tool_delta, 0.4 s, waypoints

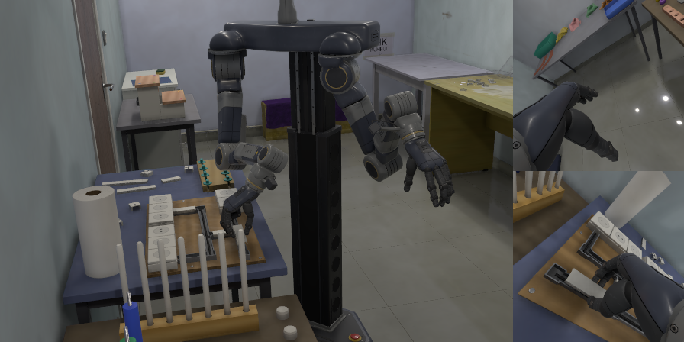R -91 716 1543, 0 100 1, -98 0 -19, 23, tips 15 26 125, 23 64 125, 6 64 125, -10 43 56, -22 41 51. L 389 557 1367, 0 100 0, -42 0 91, 96, tips 15 12 123, 21 -106 124, 4 -106 125, -13 -107 122, -28 -104 102. Base. Camera 772, -2 33 95, 100 6 0

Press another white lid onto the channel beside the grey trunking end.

R500500517500500499485t501518495i499492498m500491497r500499500l500500500 L500501500500500500500 B500500500
